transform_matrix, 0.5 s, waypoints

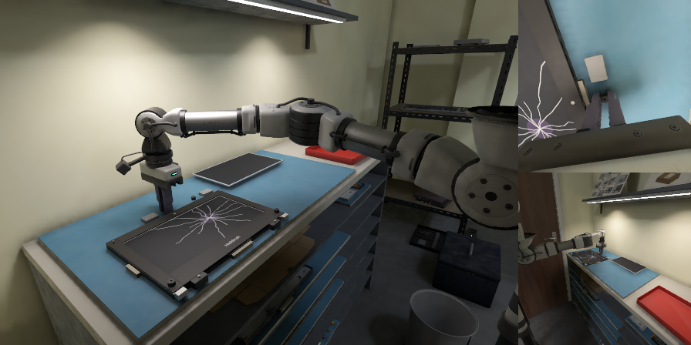R 903 80 26, 0 0 -100, 99 -10 0, 13. Base. Camera 337 512 376, 50 -79 -36, -85 -53 -2
matrix: 0.101 0.995 0.001 0.903 0.995 -0.101 0.003 0.080 0.003 0.001 -1.000 0.026; gripper: 0.013
base: 0.000 0.000 0.000

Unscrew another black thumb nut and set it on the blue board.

matrix: 0.109 0.994 0.000 0.903 0.994 -0.109 0.003 0.081 0.003 0.000 -1.000 0.042; gripper: 0.021
